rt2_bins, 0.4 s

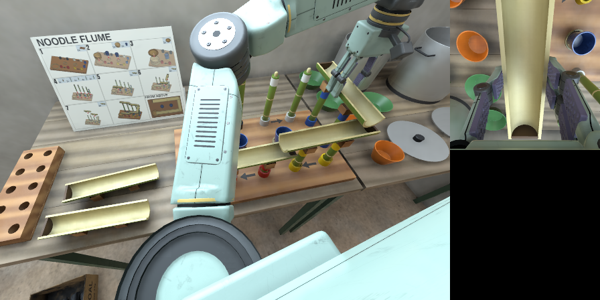R 499 -489 213, 0 0 -100, 19 98 0, 52. Base. Head -22 54. Camera 224 -27 509, 55 -22 -81, -38 -93 0

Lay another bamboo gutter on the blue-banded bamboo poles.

0 128 128 128 128 128 128 102 128 128 128 128 128
